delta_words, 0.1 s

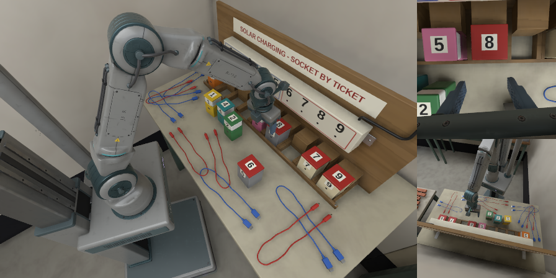R 144 636 520, 17 98 12, 59 -1 -80, 67. Base. Camera 784, -8 80 59, 99 10 0

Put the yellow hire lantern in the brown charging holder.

R left 44 up 2 away 47 tipnear 1 ccw 1 tipleft 1 B500500500
